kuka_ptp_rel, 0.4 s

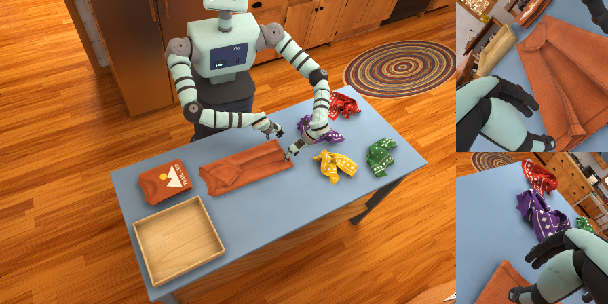R joints 75 19 -72 80 103 -58 -9, 436 128 910, -1 4 -100, -4 100 4, 37, tips 13 15 105, 18 64 106, 3 64 105. L joints 61 46 -52 70 121 -73 -34, 569 165 911, 1 -4 -100, -23 97 -4, 37, tips 12 -14 105, 18 -64 105, 4 -64 105. Torso joints 280. Base. Camera 1223 -401 2098, -53 20 -82, 31 95 3

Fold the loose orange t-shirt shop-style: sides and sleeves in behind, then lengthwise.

R: PTP_REL {A1 -1.48, A2 -2.13, A3 -0.27, A4 -3.04, A5 -0.13, A6 0.42, A7 -3.12}
R: GRIP(37.4)
L: PTP_REL {A1 -1.14, A2 -1.85, A3 0.04, A4 -1.99, A5 -1.00, A6 1.16, A7 -1.97}
L: GRIP(37.0)
